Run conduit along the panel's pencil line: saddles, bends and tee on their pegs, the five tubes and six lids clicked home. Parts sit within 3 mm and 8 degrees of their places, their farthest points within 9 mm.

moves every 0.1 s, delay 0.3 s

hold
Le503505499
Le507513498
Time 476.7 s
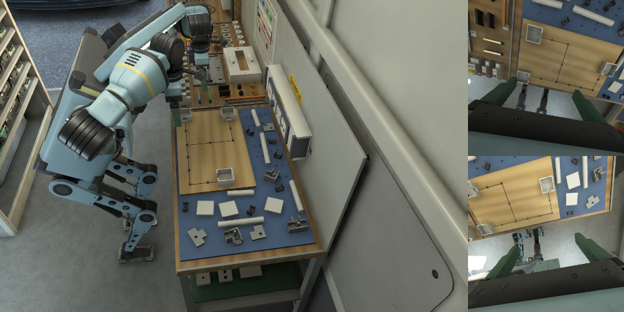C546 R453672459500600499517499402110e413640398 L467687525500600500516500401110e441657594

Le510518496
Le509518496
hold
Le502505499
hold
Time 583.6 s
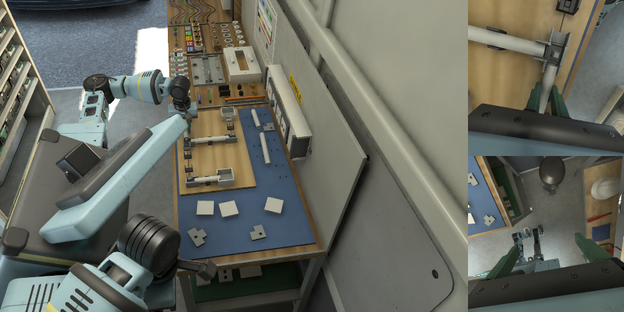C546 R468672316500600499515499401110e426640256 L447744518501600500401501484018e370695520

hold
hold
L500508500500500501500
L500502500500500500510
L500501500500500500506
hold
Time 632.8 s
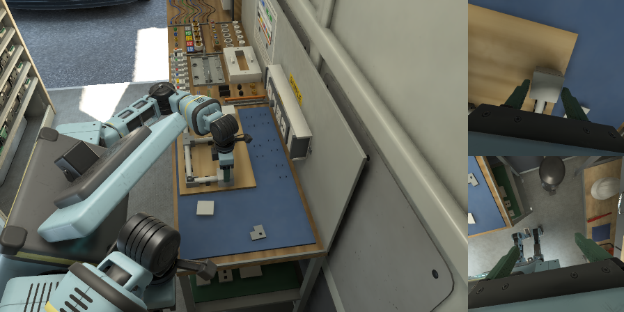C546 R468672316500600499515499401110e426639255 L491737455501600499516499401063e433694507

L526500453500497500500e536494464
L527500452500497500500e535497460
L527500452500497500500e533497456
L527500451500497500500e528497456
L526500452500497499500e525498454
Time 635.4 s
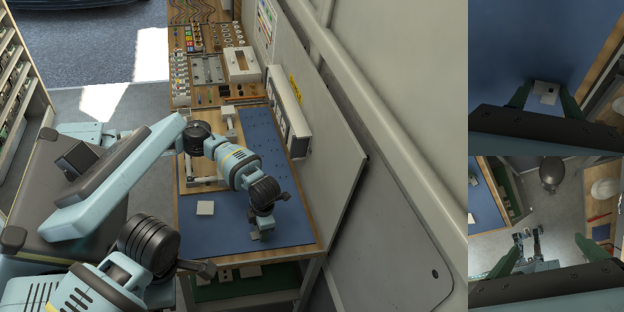C546 R468672316500600499515499401110e426639255 L521750403500600500527500404057e467698459

hold
hold
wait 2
L500491500
L499481501500502500500
L492472506500507500500e497484511
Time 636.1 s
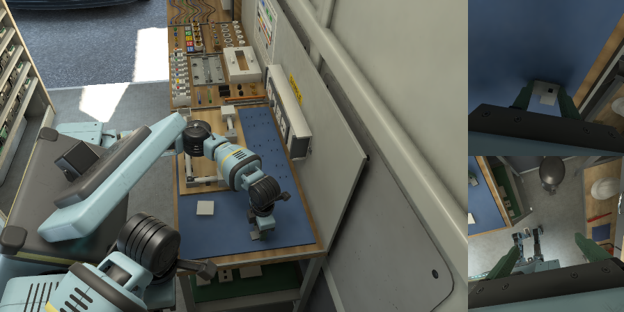C546 R468672316500600499515499401110e426639255 L521750403500600500528500404047e467698459

L485470512500512500500e494483520
L481475517500516500500e492488524
L478485518500518501500e490494526
L477492519500518501500e489497527
L477495519500518501500
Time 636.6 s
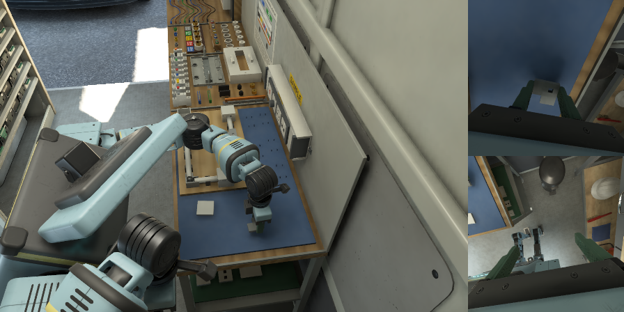C546 R468672316500600499515499401110e426639256 L517739405501600500518499402047e466693464

L477496518500519500500
L478498518500519500500
L478499519500518501500
L477500519500518501500
L477500518500519500500
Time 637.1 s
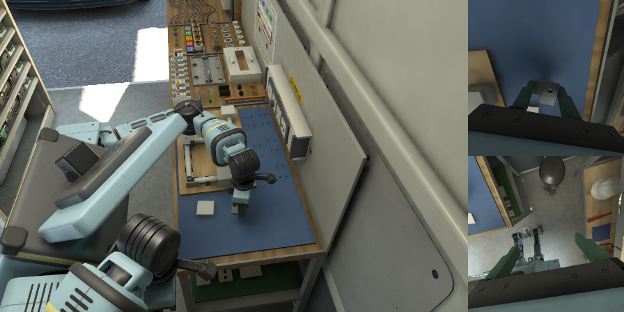C546 R468672316500600499515499401110e426639255 L504734416501600499483499402047e460691478

L477500518500519500500
L477500519500518501500
L477500519500518501500e481499522
L478500519500519500500
L478500518501519500500
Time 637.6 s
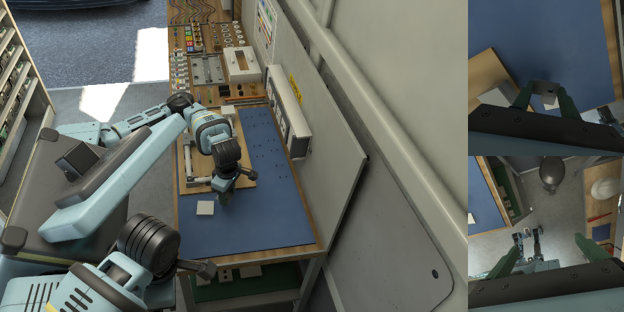C546 R468672316500600499515499401110e426639255 L492734426501600499449500414047e451693491

L477500518501518500500
L477500518500518500500
L477500519500519501500
L478500519500519501500
L478500518500518500500
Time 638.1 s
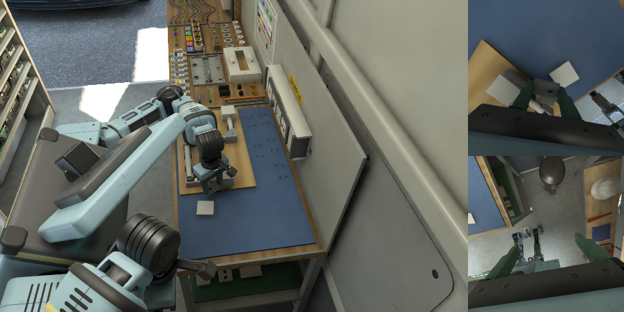C546 R468672316500600499515499401110e426639255 L479734436501600500422501437047e440693502

L478501518500518500500
L480502517500516500500
L483502514500514500500
L488505509501509500500
L494507505501505501500
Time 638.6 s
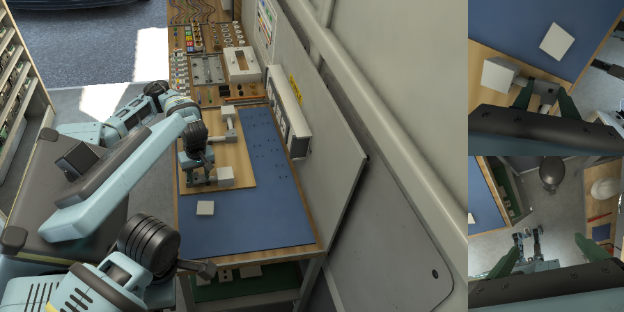C546 R468672316500600499515499401110e426639255 L466734446501600499405501469047e427695511

L498505502
hold
hold
hold
hold
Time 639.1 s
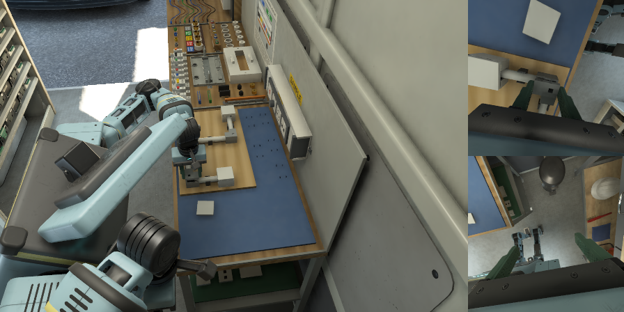C546 R468672316500600499515499401110e426639255 L461737451500600500401500484047e420696515

L500502500
L499505500500500499500
L499507500
L500508500
L500509500e499500500
L500509500
L500511500
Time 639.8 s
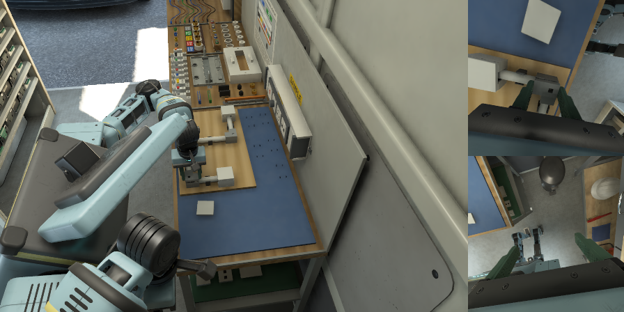C546 R468672316500600499515499401110e426639256 L461739450501600500401501484047e419697515

L500514500
L500514500
hold
hold
L500507500
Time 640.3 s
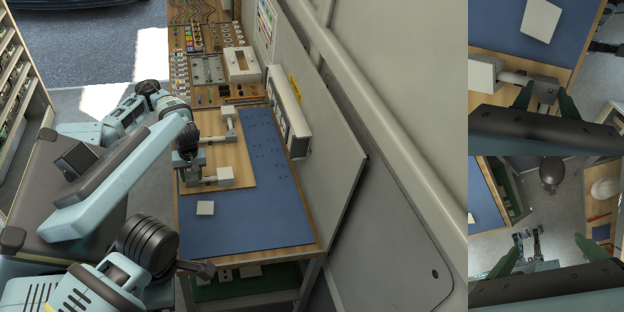C546 R468672316500600499515499401110e426639255 L461741451501600500401501484047e419697515

L500502500500500500510
L500501500500500500506
hold
hold
L500498500
L500492500
